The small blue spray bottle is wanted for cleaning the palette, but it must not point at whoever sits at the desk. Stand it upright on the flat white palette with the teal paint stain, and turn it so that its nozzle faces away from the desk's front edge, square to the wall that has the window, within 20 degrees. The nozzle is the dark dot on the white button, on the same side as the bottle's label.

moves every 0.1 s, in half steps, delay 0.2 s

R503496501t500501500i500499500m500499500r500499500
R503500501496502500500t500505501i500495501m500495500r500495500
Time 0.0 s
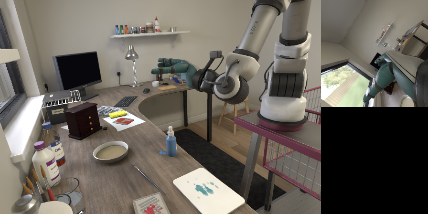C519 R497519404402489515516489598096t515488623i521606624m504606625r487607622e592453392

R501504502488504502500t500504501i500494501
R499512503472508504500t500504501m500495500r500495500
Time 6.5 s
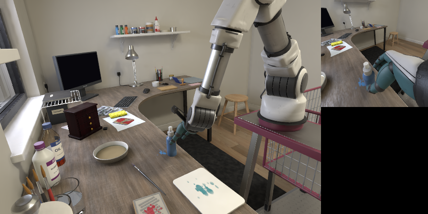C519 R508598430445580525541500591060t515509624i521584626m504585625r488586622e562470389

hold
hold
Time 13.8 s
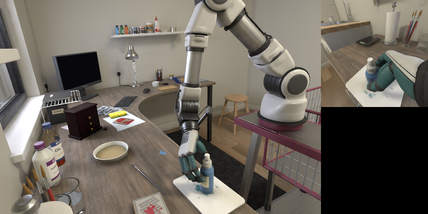C519 R528600377544581462435500424066t515506625i521588626m504586626r488583622e547469428

R482454517
R476442523i500500499
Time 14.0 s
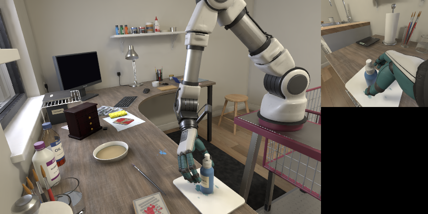C519 R527598377544581462435500424078t515500625i521594626m504592625r488592622e548468428

R471432526
R471426526t500501500
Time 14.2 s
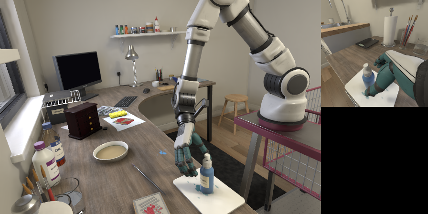C519 R524591380544581462435500424080t515499625i521594626m504593625r488594621e553463430

R473424522
R479434519
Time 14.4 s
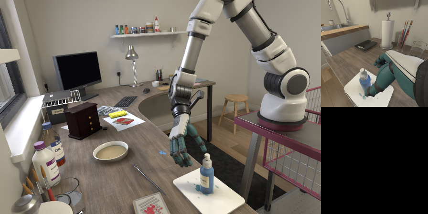C519 R521585383544581462435500424080t515499625i521594625m504593625r488594621e555461431

R482440517
R490456510
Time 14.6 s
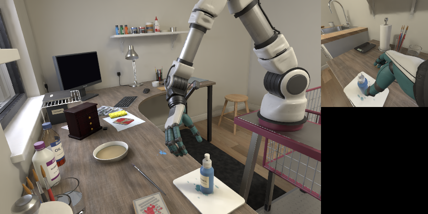C519 R518577385544581462435500424079t515500625i521594625m504594625r488595621e560457432

R494472506
R498486501
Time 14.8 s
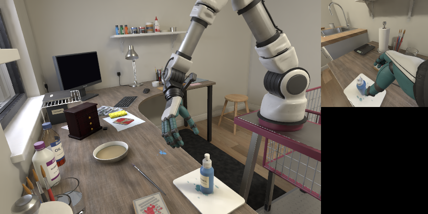C519 R516572387544581462435500424079t515500625i521594625m504594625r488595621e564455432

hold
hold
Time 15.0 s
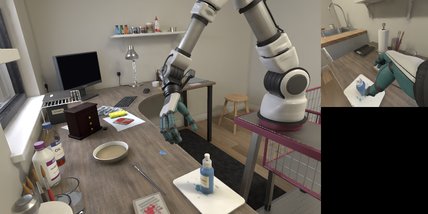C519 R516569387544581462435500424079t515500625i521594625m504594625r488595621e566454433

hold
hold
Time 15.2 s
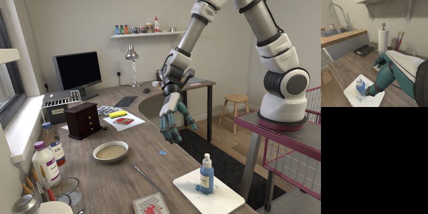C519 R515569387544581462435500424079t515500625i521594625m504594625r488595621e566454433

hold
R503496498
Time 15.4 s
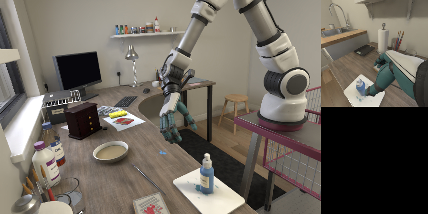C519 R515569387544581462435500424079t515500625i521594625m504594625r488595621e566454433

hold
hold
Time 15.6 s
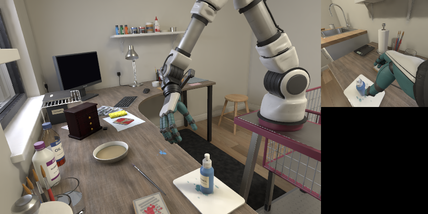C519 R516569387544581462435500424079t515500625i521594625m504594625r488595621e566454433

hold
hold
